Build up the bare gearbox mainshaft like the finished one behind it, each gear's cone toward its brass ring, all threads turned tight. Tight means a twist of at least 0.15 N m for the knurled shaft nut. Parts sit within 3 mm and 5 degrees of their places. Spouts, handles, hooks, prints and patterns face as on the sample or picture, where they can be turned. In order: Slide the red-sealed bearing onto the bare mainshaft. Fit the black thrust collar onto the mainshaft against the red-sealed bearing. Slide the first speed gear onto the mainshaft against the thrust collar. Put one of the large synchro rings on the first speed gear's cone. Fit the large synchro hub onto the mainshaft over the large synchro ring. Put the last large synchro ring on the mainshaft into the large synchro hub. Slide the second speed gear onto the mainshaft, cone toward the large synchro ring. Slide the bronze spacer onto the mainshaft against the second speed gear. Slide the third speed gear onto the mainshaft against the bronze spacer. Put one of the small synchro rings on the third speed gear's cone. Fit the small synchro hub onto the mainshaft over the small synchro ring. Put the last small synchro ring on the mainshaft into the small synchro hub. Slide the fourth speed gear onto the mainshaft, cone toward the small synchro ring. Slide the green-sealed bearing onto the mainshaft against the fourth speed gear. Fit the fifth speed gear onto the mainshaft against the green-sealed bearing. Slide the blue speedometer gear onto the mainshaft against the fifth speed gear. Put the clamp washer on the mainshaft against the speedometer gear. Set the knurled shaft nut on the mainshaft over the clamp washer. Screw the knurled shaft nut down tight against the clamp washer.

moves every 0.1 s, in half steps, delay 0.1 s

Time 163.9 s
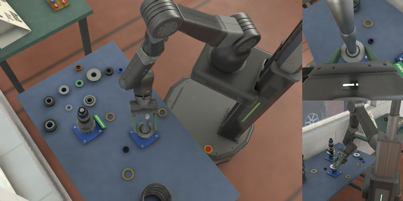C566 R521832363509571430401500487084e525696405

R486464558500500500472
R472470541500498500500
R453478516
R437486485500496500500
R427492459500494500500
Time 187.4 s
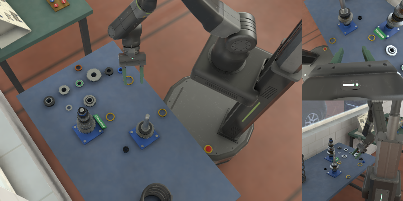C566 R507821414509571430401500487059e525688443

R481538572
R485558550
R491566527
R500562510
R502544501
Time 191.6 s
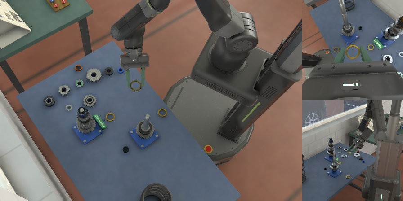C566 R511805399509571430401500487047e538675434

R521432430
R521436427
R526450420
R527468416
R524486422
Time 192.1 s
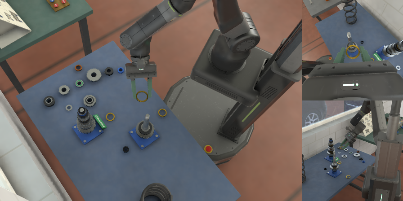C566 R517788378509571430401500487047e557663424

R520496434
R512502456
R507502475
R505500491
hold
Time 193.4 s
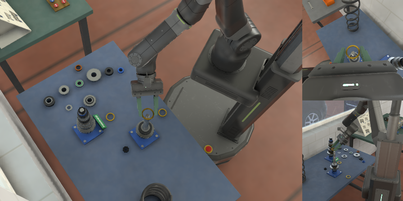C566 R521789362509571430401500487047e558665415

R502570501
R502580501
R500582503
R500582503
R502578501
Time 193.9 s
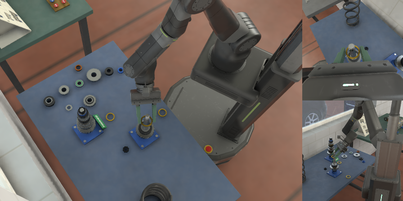C566 R521809362509571430401500487047e540679409

R502562501
R502542501
R503524503
R502512501
R502506501
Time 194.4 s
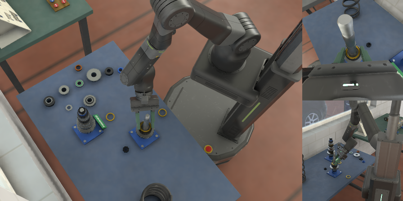C566 R521823362509571430401500487047e531688406

R502506501
hold
hold
R502500501
R500500503501500498512
hold
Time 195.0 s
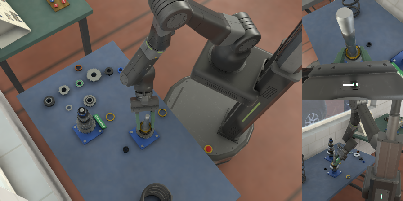C566 R521824362509570430401500487047e531689406

hold
hold
R502498501
hold
R503496503
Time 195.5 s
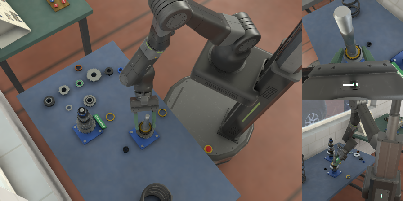C566 R521824362509571430401500487059e531689406

R501494511
R498488524
R494476546
R487468564500500500521
R471472574500502500500
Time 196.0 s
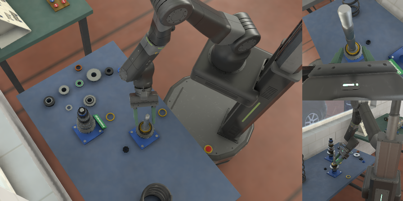C566 R520820370509571430401500487059e532684414

R454482579500504500500
R441494576500506500500
R435502571502506501500
R432506568502506501500
R431506570500506500500
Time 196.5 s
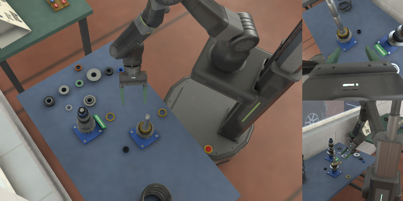C566 R506817389506571430400500491080e529685426

R432506571500506500500
R433504570500506500500
R432504568500506503500
R432504568500506503500
R432504568500506500500
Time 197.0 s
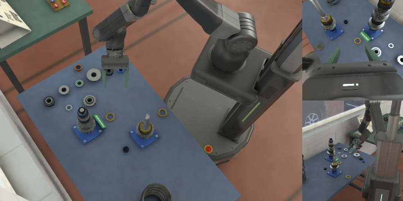C566 R487819408502571429400500497080e523691440

R431506570500506500500
R433510570500508500500
R437518565502508501500
R447540553
R460560540500504500500
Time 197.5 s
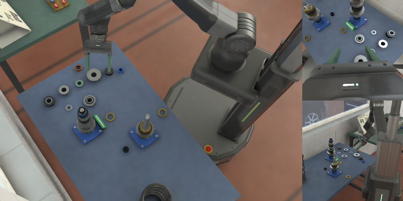C566 R468822427498571429400500503080e517701451

R478568524
R494562508
R500544500
R502526501
R502510501
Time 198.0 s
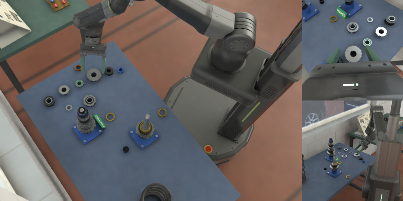C566 R462838433498571429400501504080e509716455

hold
hold
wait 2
R503510500
R503522500
R500528500
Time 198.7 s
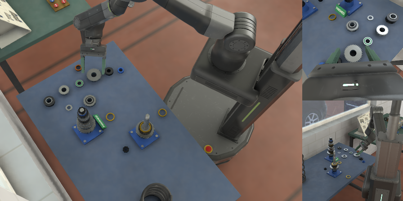C566 R462841433497571429400500504080e508720456

R500528500
R503522500
R503512500
hold
hold
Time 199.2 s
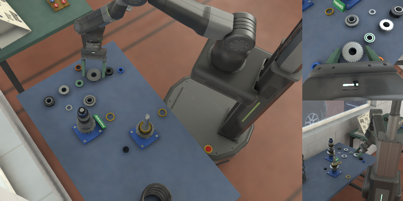C566 R462847433497571429400500505080e507724456

R502498501499500502473
hold
hold
hold
hold
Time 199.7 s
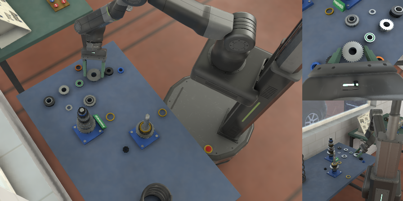C566 R462847433497570429400500504069e507724456

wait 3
R502484501
R503468500
R506438492
R514414486500498500500
R530410470500496500500
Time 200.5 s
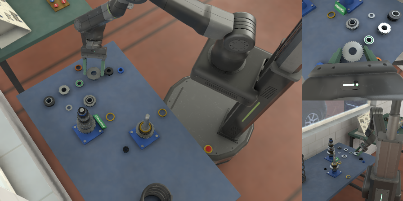C566 R462841432497571429400500505069e509718455

R542418451500496500500
R551426441500494500500
R557434436500494500500
R558438434497494500500
R558436434497494500500
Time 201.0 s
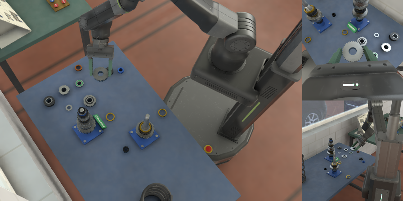C566 R475818417500571430400500500069e521693443

R557436436500494500500
R558438434500492500500
R558438434498492499500
R558436434498494499500
R558436434499494502500
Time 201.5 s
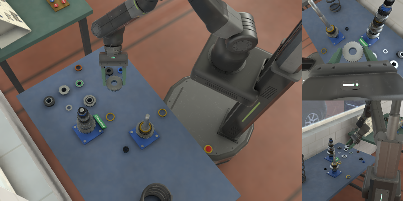C566 R489804400504571430400500494069e533680434

R558438434499494502500
R558442434498494499500
R561448431498494499500
R563460428
R565472426500498500500
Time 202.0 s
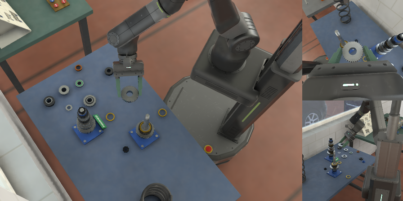C566 R507787379508571430401500488069e554665423

R560486433500498500500
R551496443
R536500462
R522500479
R509498492
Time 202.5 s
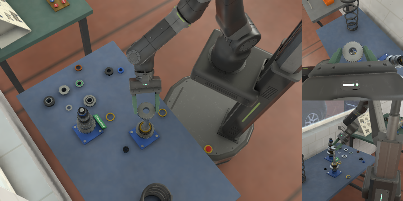C566 R520786363509571430401500488069e561662417

hold
hold
hold
hold
R502508501
R502524501
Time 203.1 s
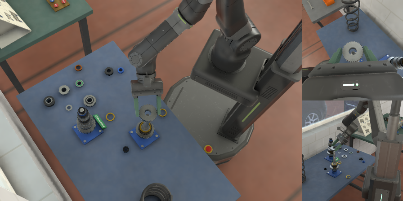C566 R521786362509571430401500487069e561663416

R502548501
R502566501
R502576504
R502578504
R503574503
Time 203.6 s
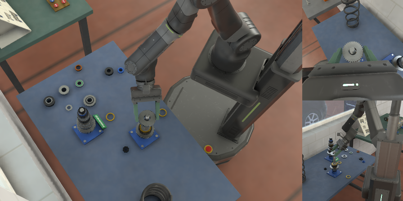C566 R521801362509571430401500488069e549671411

R502566501
R500548503
R500530503
R502520504
R502516504
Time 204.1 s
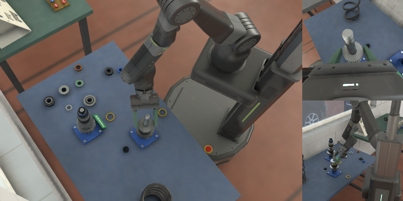C566 R521818362509571430401500487069e535684407

R500512503499500502500
R502506504
R502504504
R502504501
hold
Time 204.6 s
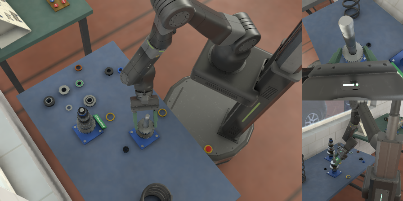C566 R521822362509570430401500487069e532687407

hold
R502502501503500500512
R502498504
R500492513
R497484529
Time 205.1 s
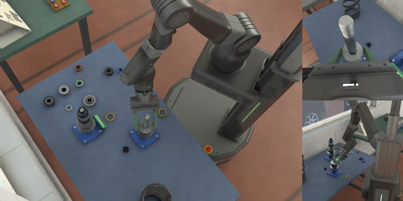C566 R521822362509571430401500487069e532687407

R491470559
R481464577500500500463
R461474579
R444488578
R430498574
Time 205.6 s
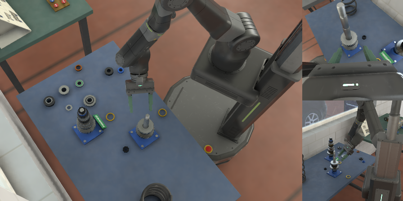C566 R514815380509571430401500487057e533682419

R425504571
R423506569
R423506569
R423506569
R423506569
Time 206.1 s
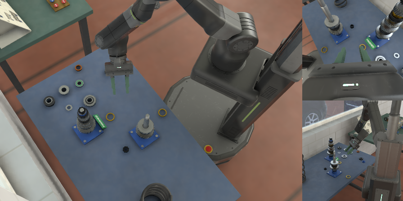C566 R490817401509571430401500487044e524690435

R423506569
R423506569
R423506569
R423506569
R425504568
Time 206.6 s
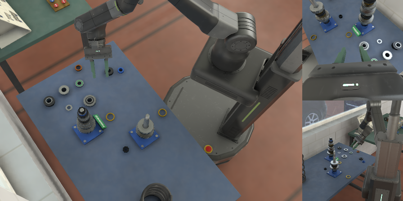C566 R470819419509571430401500487044e517698444

R425504568
R423508569
R425514568
R435536558
R451556545
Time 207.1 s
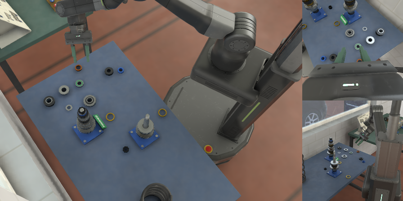C566 R449822438509571430401500487044e510715454

R471570526
R488570511
R499552502
R501530498
R503512500
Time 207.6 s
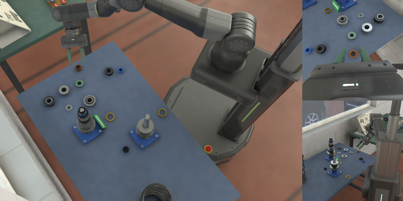C566 R443839443509571430401500487044e504735459

hold
hold
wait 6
R501510498
R501522498
R503532500
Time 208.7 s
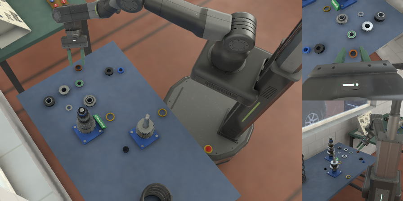C566 R443841443509571430401500487044e504736459

R503532500
R503524500
R503514500
hold
hold
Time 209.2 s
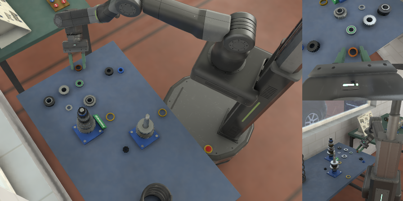C566 R443848443509571430401500487044e503742459

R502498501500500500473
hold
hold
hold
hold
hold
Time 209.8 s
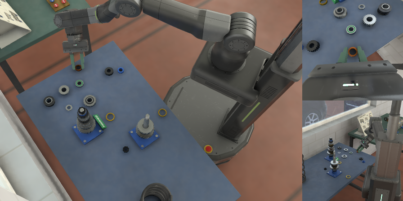C566 R443848443509571430401500487030e503743459

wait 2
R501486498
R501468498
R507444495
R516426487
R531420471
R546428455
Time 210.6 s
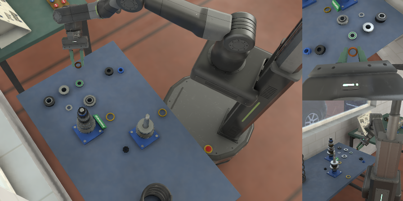C566 R444837441509571430401500487031e504732458

R557440443
R562448437
R564452436
R564452436
R564452436
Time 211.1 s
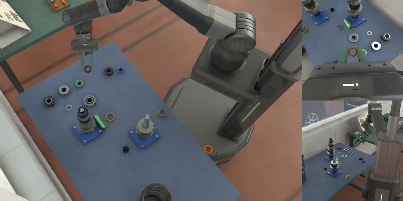C566 R461820424509571430401500487030e515703447

R564452436
R564452436
R564452436
R566452435
R564452436
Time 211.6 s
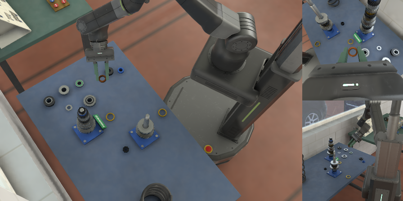C566 R479807406509571430401500487030e527686436

R564452436
R564454436
R564454436
R564452436
R564452436
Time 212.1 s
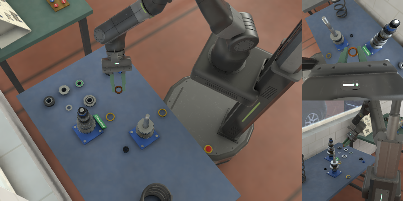C566 R496795387509571430401500487030e543672426

R567456436
R568464434
R567474433
R561488441
R550500451
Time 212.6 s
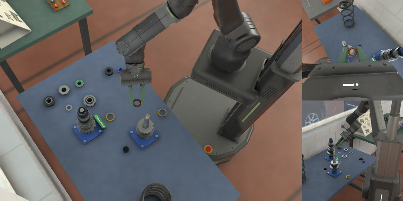C566 R514785369509571430401500487030e559663419

R535502466
R524502480
hold
R503500500
hold
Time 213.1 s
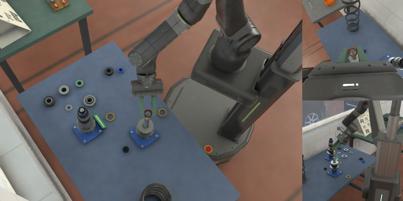C566 R521786362509571430401500487030e561663416

hold
R502498501
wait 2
R502512501
R502528501
R502548501
R502562501
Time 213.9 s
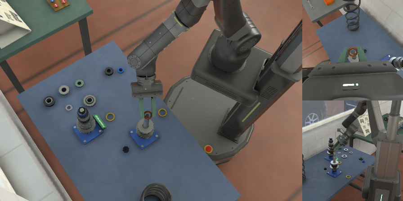C566 R521792362509571430401500487030e556666414

R502556501
R502544501
R502536501
R502534501
R500544503
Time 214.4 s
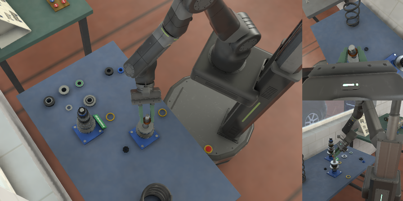C566 R521804362509571430401500487030e546673410

R501558498
R502550501
R502534501
R503518500
R503510500
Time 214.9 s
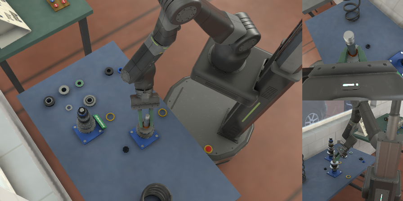C566 R521817362509571430401500487030e536683407

R503508500
R503506500
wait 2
R503500500500500500512
R502498501
R501492511
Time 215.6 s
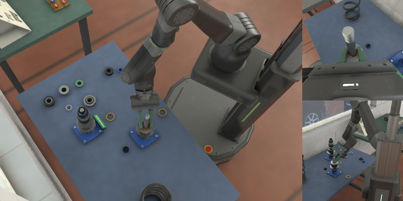C566 R521818362509571430401500487030e535684407

R497484526
R490472551
R479468568500500500528
R456478567
R431494560
